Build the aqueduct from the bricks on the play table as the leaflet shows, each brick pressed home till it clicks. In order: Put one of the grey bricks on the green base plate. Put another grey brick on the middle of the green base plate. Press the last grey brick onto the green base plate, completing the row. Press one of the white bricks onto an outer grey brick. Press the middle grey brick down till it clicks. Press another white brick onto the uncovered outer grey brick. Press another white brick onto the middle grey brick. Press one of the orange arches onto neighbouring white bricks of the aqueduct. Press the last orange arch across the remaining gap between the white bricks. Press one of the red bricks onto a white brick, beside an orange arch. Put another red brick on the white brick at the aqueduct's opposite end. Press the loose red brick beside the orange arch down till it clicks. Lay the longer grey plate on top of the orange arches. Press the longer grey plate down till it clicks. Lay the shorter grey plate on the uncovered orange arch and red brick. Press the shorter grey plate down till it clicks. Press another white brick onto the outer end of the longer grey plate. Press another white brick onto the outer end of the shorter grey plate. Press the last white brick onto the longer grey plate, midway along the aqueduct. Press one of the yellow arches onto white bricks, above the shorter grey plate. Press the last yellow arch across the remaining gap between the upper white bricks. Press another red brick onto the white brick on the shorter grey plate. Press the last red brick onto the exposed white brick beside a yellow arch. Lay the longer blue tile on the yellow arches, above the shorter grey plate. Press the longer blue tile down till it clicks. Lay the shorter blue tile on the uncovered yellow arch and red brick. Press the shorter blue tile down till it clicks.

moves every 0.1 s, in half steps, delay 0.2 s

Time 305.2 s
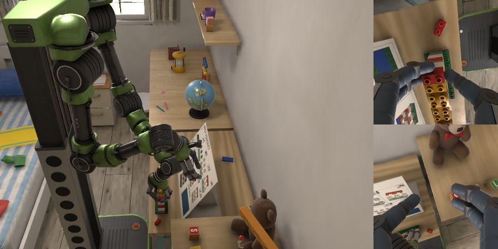C537 R514720473551585486485493401045t500468646i512530646m488530647e410712485 L476796504505600501402505521021t500520645i512489643m488475647e439702559

Lt500510500i500485502
Li500486502m500498499
Lm500501500
Li500495501
L499494502
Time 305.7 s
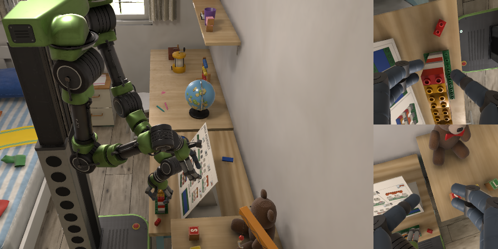C537 R514719473551585486485493401045t500468646i512530646m488530647e410712485 L476796504505600501402505521043t500531645i512473646m488469646e439702558

L499482502
L501464503500498500500
L505448504498496499500
R493510506501494503500 L507440523498480499500
R484532511500486509500 L508438560497458501500
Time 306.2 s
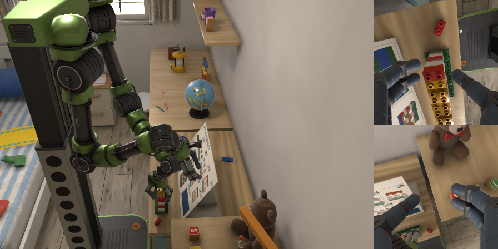C537 R514720473551585486485493401045t500468646i512530646m488530647e410712485 L476792504505600501402505521044t500532645i512470646m488470647e439702560

R475562517500472515500 L506442601497434501500
R465590526499460522500 L505446629495420502500
R458612532498448525500 L503450643496412500500
R452626536498442525500 L501452647494410499500
R447634536497440523500 L501452647494408499500
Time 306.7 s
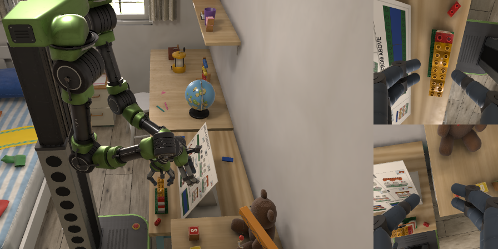C537 R511728475546588493498493400045t500468646i512530646m488530647e409712485 L478782516505600501401505491044t500532645i512470646m488470647e430709575

R446638538496440520500 L501452647495408498500
R446638538493440516500 L501452647495408498500
R446638538492440514500 L502454645497408497500
R447636536492438514500 L502454645495408496500
R448634534492436514500 L502454645496408494500
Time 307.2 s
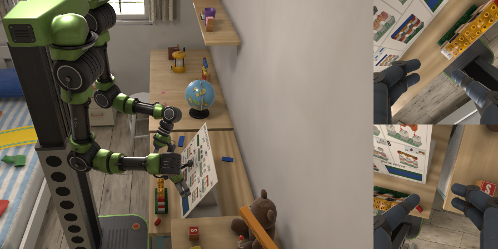C537 R500758484531595507543492410045t500468646i512530646m488530647e407711485 L479771549505600499430503428044t500532645i512470646m488470647e410712592

R453622527491436511500 L502456639497412492500
R457606523492438509500 L502460625499420493500
R462588516490442507500 L501466603499434493500
R467572512491444505500 L500474581501448494500
R469560506491444505500 L499482556501466494500
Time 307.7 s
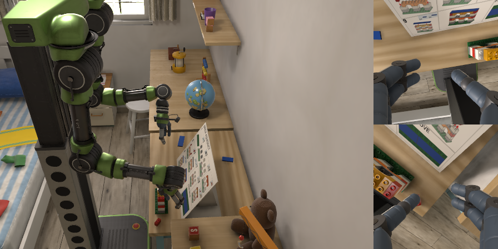C537 R491782489520597512576492435045t500468646i512530646m488530647e409712483 L480763574509600500479502402045t500532645i512470646m488470647e392710592

R471554502492444503500 L500490530502480496500
R472548499492440503500 L499496513
R471544496490436502500
R470538493488428501500
R469532491487420501500
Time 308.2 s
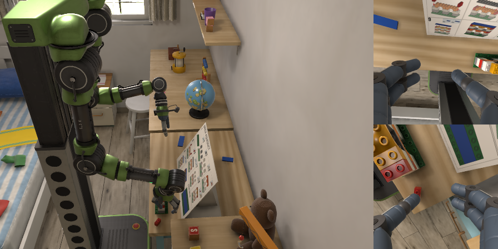C537 R484796491511599512597492475045t500468646i512530646m488530647e413712482 L480759586512599502504502400045t500532645i512470646m488470647e388709588

R467528486487412499500
R466524483486406496500
R467522486489406495500
R470520489489414495500
R477522497491432496500
